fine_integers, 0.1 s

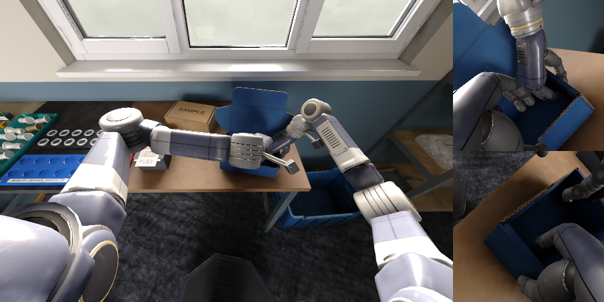R 545 -120 36, 5 -15 -99, -26 95 -16, 5, tips 15 37 122, 22 59 124, 5 55 122, -10 43 56, -22 42 51. L 467 -42 124, 15 -2 -99, -94 31 -15, 52, tips 14 -13 124, 24 -80 125, 6 -80 125, -10 -40 66, -21 -39 59. Base. Head 10 50. Camera 108 13 576, 63 11 -77, 17 -99 0
54482,-12008,3640,-4175,30779,-2458,460,1460,3738,12202,2235,5919,12395,487,5477,12162,-1046,4297,5556,-2171,4183,5076,46676,-4204,12387,-17767,24478,-1589,5206,1448,-1296,12387,2358,-8004,12489,628,-8000,12503,-970,-4030,6613,-2126,-3907,5931,0,0,0,1729,8742

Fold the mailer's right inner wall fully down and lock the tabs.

54436,-12003,3059,-4219,30805,-2453,0,1584,6845,10603,2123,4370,11714,506,4634,11740,-1057,4274,5545,-2114,4190,5078,45790,-7997,11569,-19874,21634,-2823,5227,1455,-1305,12389,2362,-8007,12487,624,-7930,12516,-1009,-3963,6609,-2105,-3900,5935,7,6,1,1713,8740
